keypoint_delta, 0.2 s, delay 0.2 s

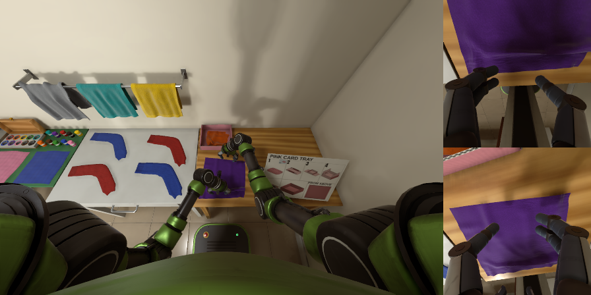R 43 872 469, 0 100 1, 99 0 -15, 60, tips 0 -39 146, 12 38 146, -12 38 146. L -15 873 245, -1 100 0, 99 1 -14, 61, tips 0 40 145, 12 -39 146, -12 -39 146. Base. Head 0 57. Camera 950, 0 84 54, 100 0 0

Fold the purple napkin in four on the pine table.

R492505518496500500505500498t500498500i500501500m500501500 L510503500506500498497501502t500501500i500498500m500498500 B500500500
